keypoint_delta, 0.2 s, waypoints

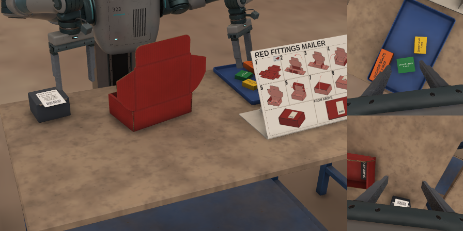R -300 689 1444, 0 100 0, -81 0 -59, 100. L 300 839 1959, 20 97 -14, -55 0 -83, 84. Base. Camera 917, 0 49 87, 100 -1 0

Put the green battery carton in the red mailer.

R500500500 L498532501 B500500500
